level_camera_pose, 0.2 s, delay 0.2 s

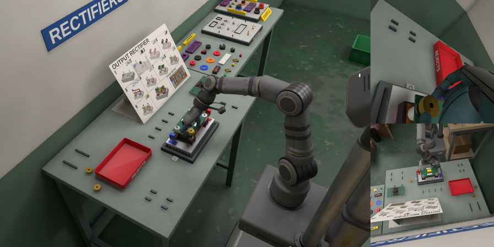R 22 927 876, 0 100 0, -87 0 -50, 13, tips 14 21 91, 14 55 92, 5 38 53. Base. Camera 1032, 0 71 71, 100 0 0
R506732469500600500413500450013t500500500i500500500m500500500 B500500500

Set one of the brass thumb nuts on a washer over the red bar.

R506732469500600500407500537000t500508497i502489495m500500501
